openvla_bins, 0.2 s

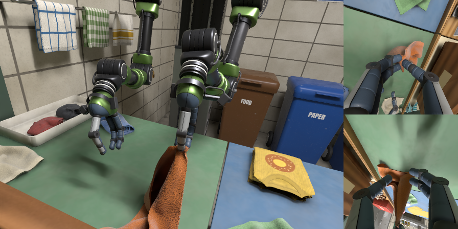R -177 90 546, 14 99 3, 32 -7 94, 36, tips 0 -27 146, 12 26 147, -12 26 146. L 25 66 449, -13 96 25, -21 22 -95, 0, tips 0 11 146, 12 -6 147, -12 -6 148. Base. Camera 1273, 8 -90 -43

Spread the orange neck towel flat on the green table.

125 125 134 128 134 118 73 128 128 128 128 128 128 128 128 128 124 103 124 120 127 128 0 128 128 128 128 128 128 128 128 128 128 128 128
